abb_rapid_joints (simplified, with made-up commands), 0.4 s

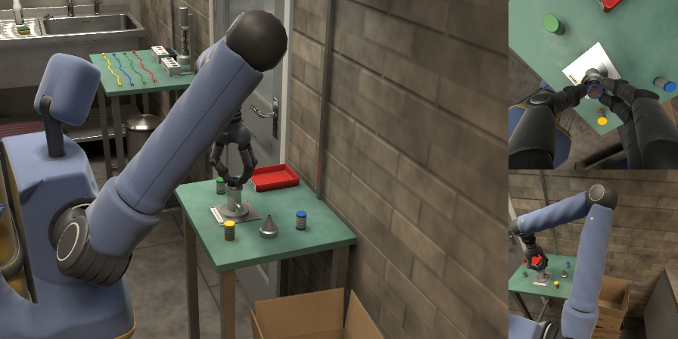R joints 144 13 -113 120 -57 40 -116, 541 68 1000, 2 -3 -100, 70 -72 4, 19, tips 0 -20 175, 15 21 178, -15 21 178. Torso joints 457. Camera -115 -1372 1789, 40 81 -43, 90 -45 1
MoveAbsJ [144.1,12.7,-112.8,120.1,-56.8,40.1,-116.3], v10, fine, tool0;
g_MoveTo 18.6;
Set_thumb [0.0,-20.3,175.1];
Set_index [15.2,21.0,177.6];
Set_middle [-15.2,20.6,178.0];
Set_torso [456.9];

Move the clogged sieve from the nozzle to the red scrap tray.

MoveAbsJ [145.7,13.3,-112.0,118.8,-57.9,42.8,-117.7], v80, fine, tool0;
g_MoveTo 2.1;
Set_thumb [0.0,9.3,159.8];
Set_index [15.2,-4.6,166.5];
Set_middle [-15.2,-5.0,166.4];
